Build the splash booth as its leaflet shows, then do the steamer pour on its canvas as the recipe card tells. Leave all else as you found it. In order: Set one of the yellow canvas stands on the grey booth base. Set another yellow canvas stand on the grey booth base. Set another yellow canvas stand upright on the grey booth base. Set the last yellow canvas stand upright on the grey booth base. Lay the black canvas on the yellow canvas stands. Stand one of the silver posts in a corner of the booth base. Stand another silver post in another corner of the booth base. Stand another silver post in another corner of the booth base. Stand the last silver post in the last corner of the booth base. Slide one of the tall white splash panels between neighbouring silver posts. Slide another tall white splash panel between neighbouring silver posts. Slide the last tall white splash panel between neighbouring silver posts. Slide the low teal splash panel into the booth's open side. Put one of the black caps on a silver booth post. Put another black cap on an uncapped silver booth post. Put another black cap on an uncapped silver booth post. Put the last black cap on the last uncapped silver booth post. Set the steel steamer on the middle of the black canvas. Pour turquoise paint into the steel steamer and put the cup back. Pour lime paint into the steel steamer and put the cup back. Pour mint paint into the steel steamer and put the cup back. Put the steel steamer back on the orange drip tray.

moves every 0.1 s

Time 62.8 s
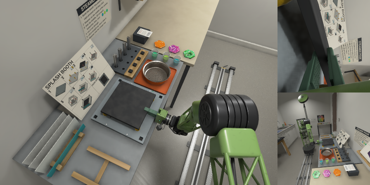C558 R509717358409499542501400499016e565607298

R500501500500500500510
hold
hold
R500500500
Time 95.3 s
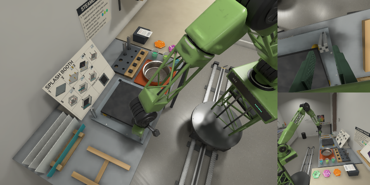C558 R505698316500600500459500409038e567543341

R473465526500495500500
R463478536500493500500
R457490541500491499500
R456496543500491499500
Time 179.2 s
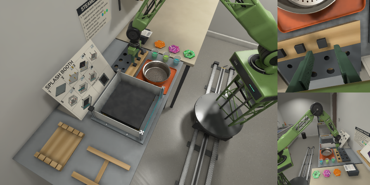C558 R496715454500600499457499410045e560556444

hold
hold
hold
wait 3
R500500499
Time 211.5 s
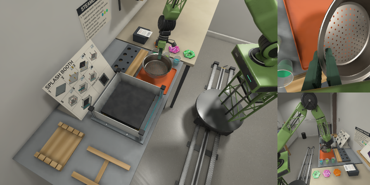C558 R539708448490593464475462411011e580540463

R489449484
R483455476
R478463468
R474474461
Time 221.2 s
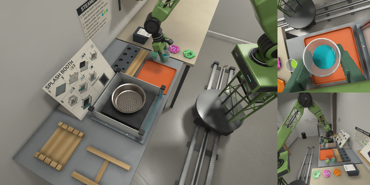C558 R546687430540590481457500410053e584533440

R461493461502500505500
R461496461502500505500
R460499461501500505500
R460500461501500505500
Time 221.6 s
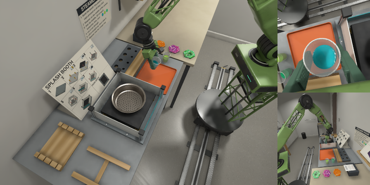C558 R527685412533593484457500410053e581537428

R461500461502500505500
R461501461502500505500
R460502461502500506500
R460503461502500506500
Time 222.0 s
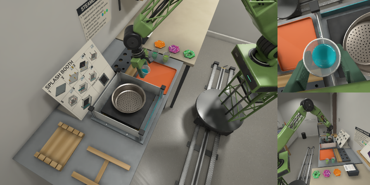C558 R510685395527596488458500409053e576543417

R461504461502500505500
R460506461502500505500
R461508461502500505500
R463512464502501505500
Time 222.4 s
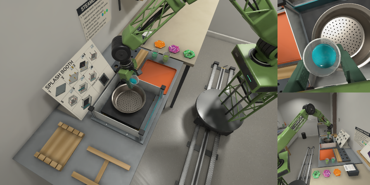C558 R495687380521597491458501409053e570553406

R466515468501501505500
R474513476501500504500
R483510484
R492506493500500502500
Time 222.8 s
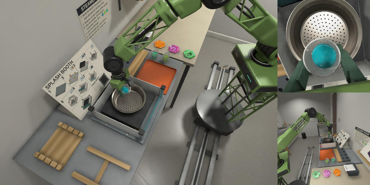C558 R483693369516598493457500410053e564563399

hold
hold
hold
hold
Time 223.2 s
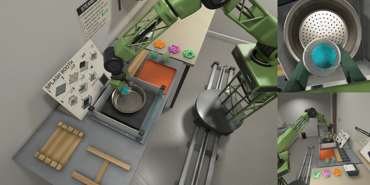C558 R483693369516598492457500410053e564563399

R500500500
R499501500501500502500
R498502500502500504500
R498503501504500508500
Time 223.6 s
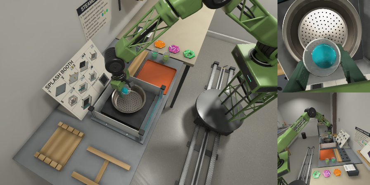C558 R483694369511599494457500410053e565563398

R497505502506500512500
R496505502507500516500
R495505502508500517500
R496505502508500517500
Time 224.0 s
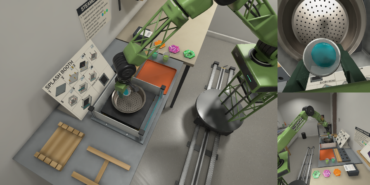C558 R481696370490599505457500410053e569557394

R496504502508500517500
R497501501508500516500
R498500501507500514500
R499500500506500513500
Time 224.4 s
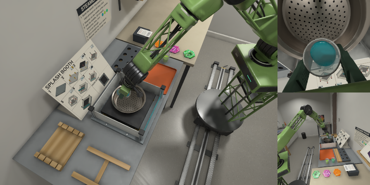C558 R480697371471595514457500410053e574554389

R499498501505500512500
R499497501505500511500
R499496500506500511500
R500496500505500510500
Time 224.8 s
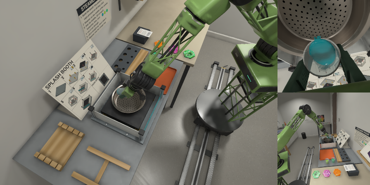C558 R480696371454586522457500410053e577553385

R499496500504500508500
R499497501502500506500
hold
hold
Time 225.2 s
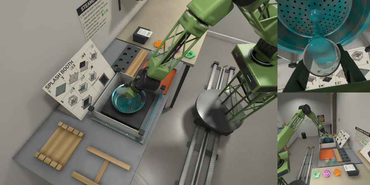C558 R479695371448582524457500410053e578552383

hold
hold
hold
hold
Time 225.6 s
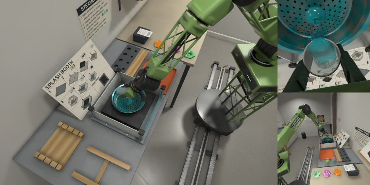C558 R479695371448582524457500410053e578552383

hold
hold
hold
hold
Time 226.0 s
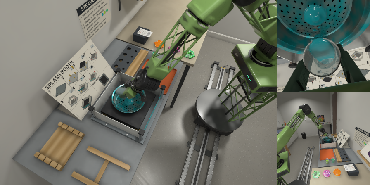C558 R479695371448582524457500410053e578552383

hold
hold
hold
hold
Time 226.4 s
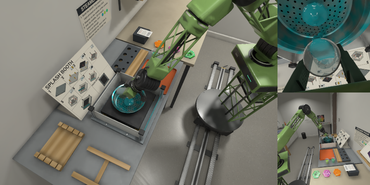C558 R479695371448582524457500410053e578552383

hold
hold
hold
hold
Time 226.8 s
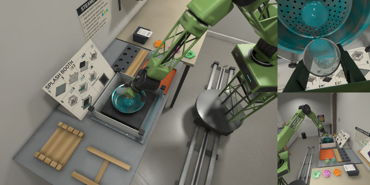C558 R479695371448582524457500410053e578552383

hold
R500501500500500498500
R500502500498500495500
R501503500497500493500
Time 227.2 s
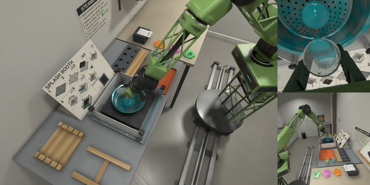C558 R479696371452585523457500410053e577552384

R501503500496500491500
R501503499495500489500
R500503500494500488500
R501502500494500488500
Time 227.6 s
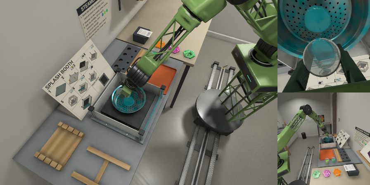C558 R480697371466593516457500410053e575553387

R502501499494500488500
R503500499494500487500
R503498499493500485500
R503496498492500484500
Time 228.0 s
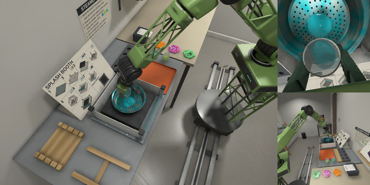C558 R481696370485599507457500410053e572555392

R504494497492500483500
R504494498492500483500
R505494498492500483500
R505495498492500483500
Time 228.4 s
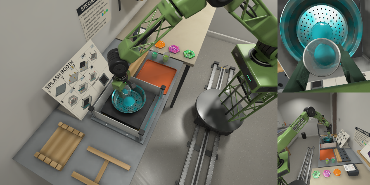C558 R483694369506600497457500410053e567560397

R505495498492500483500
R505495497493500484500
R506496498494500485500
R505497499495500489500
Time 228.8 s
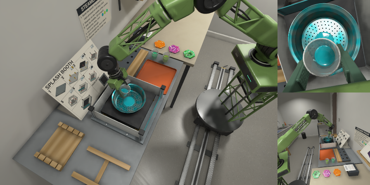C558 R485692368529595487457500410053e560568400

R503499500496500492500
hold
hold
R500499500
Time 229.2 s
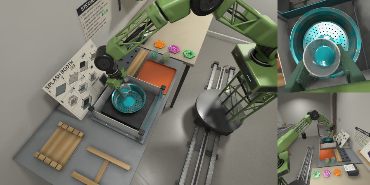C558 R486691368535592483457500410053e558571401

hold
R500500500
hold
hold
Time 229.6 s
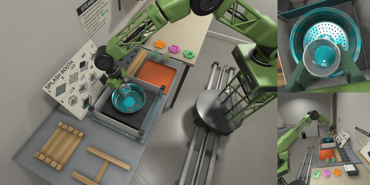C558 R485691368535592483457500410053e558571401

R507498507
R514495515500500499500
R523492525499500498500
R530493532
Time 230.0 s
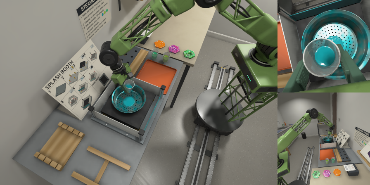C558 R493690376536591482457500410053e561566405

R536494537499500498500
R539494538499500497500
R538497539499500497500
R538497539500500497500
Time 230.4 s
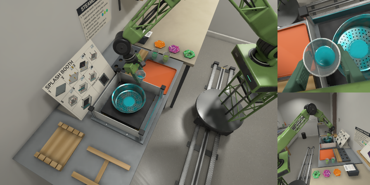C558 R509688392539590481457499410053e568553415

R538498540500500497500
R537499540499500497500
R538499540499500497500
R538498539
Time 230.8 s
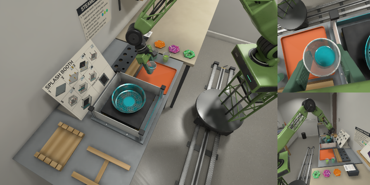C558 R526687409542588479457499410053e573545426

R538500539499499497500
R538501540
R538504540499500497500
R538505539500500497500
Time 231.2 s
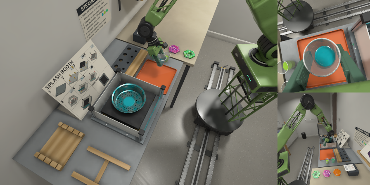C558 R540688423544587478457499410053e579539437

R536509539500500497500
R536512538499500497500
R536515538
R535519537499499498500
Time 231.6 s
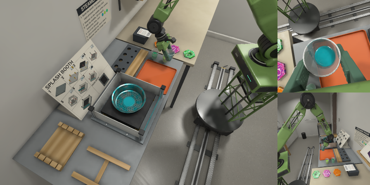C558 R558694441548585477457499410053e580537449

R535523536499499497500
R533526535
R532527534500500498500
R531526532500500498500
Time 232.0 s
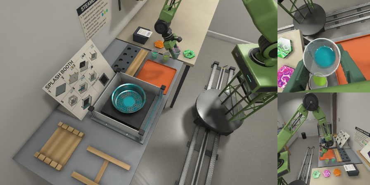C558 R573705456551583476457500410053e578542462

R526529527
R519531520500500499500
R510534510
R503536503
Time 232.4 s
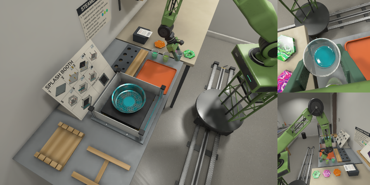C558 R580719463552582475457500410053e571552472

R500532500
R500525500
R500516500
R499510500
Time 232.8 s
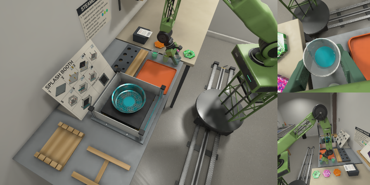C558 R580729463552582475457500410053e565562474

R499505500
hold
hold
hold
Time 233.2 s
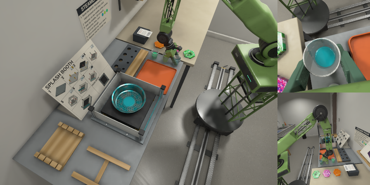C558 R579730463551582475457500410053e564563474

hold
hold
hold
R500500500500500500519
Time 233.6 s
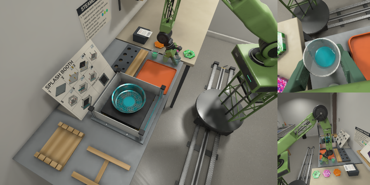C558 R579730463551582475457500410053e564563474

hold
hold
hold
hold
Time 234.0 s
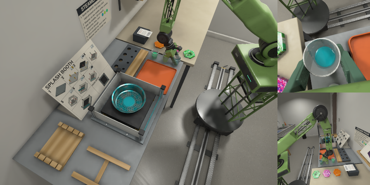C558 R579730463551582475457500410053e564563474

hold
hold
hold
hold
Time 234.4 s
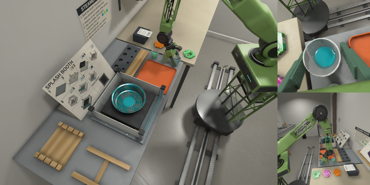C558 R579730463551582475457500410072e564563474

hold
hold
hold
R498492501
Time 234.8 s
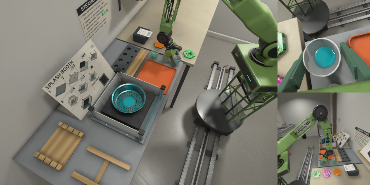C558 R579729463552582475457500410072e564563474

R495483502
R491472504
R486466506
R475467511
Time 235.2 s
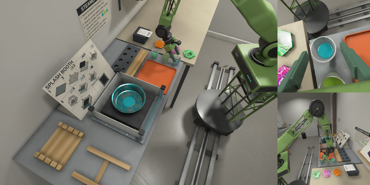C558 R574717465551582475457500410072e570555473

R464474516
R458487519
R460498518
R472508512
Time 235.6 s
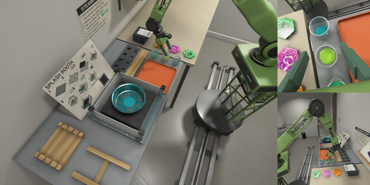C558 R560712472551582475457500410072e571554475

R486512506
R496509502
hold
hold
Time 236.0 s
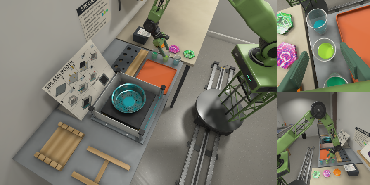C558 R556715474552582475457500410072e568558476

hold
R502509499
R505519497
R507526497
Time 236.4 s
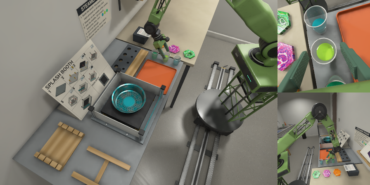C558 R557721473552582475457500410072e567560476

R508526497
R507522497
R505518497
R503510499
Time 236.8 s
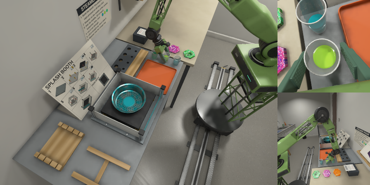C558 R560729472552582475457500410072e562567477

R501503500
hold
R500500500500500500475
R500500500
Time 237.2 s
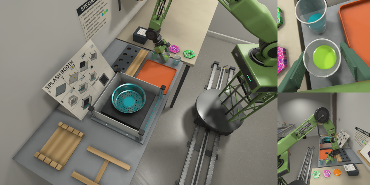C558 R560730472551582475457500410072e562568477

hold
hold
hold
hold
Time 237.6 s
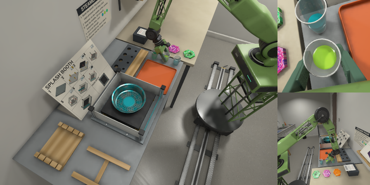C558 R560730472552582475457500410053e562568477

hold
R500500500500500500490
hold
hold
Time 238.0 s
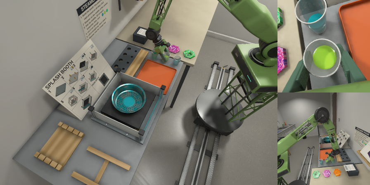C558 R560730472552582475457500410053e562568477

hold
hold
R500491500
R500481500
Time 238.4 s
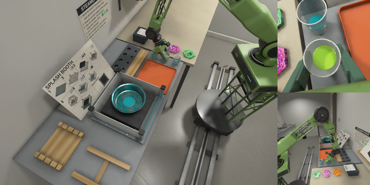C558 R560727472552582475457500410053e563567477

R500468500
R499461499
R494458492500500500500
R488461483501500501500
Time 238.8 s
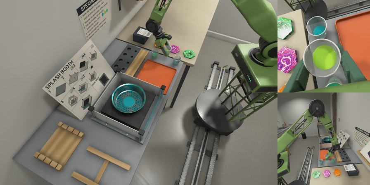C558 R559713470551582475457500410053e570555474

R481465474501500502500
R477468467501500503500
R474470464502500504500
R474472463502500504500
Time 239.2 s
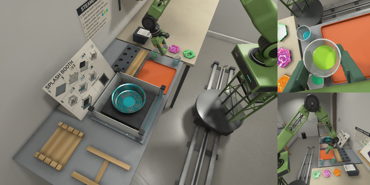C558 R548697455547586478457501410053e576544461

R473474462501500504500
R472478462501500504500
R470482460502500505500
R470485459502500505500
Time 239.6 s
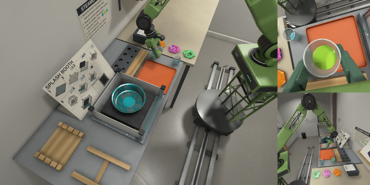C558 R535688439541589481457501410053e578540448

R469488458502500505500
R469492457502500505500
R469496456502500505500
R469498457501500505500
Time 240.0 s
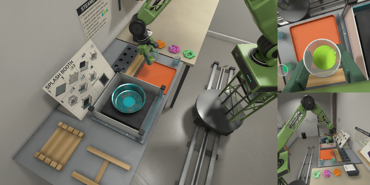C558 R524685423536592484457501410053e577540434

R468499457501500505500
R468500457502500505500
R468501456502500506500
R468502457502500506500
